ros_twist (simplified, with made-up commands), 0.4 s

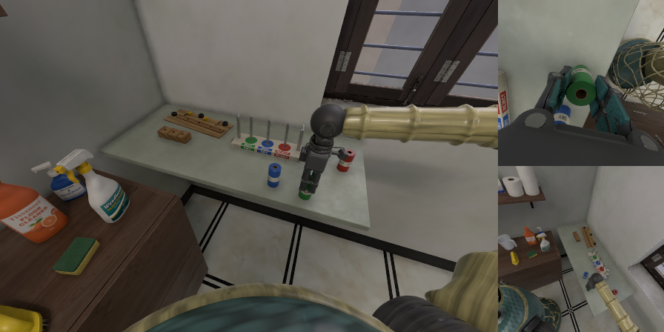R 511 -319 971, 0 0 -100, -83 55 0, 42. Base. Head -13 44. Camera 130 -20 1464, 71 -17 -69, -23 -97 0

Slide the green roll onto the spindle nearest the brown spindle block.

twist: {linear: {x: 0.032, y: 0.010, z: 0.050}, angular: {x: -0.01, y: 0.00, z: 0.00}}
gripper: {position: 0.040}
cmd_vel: {linear: {x: 0.000, y: 0.000}, angular: {z: 0.000}}
head: {pan: 0.00, tilt: 0.00}
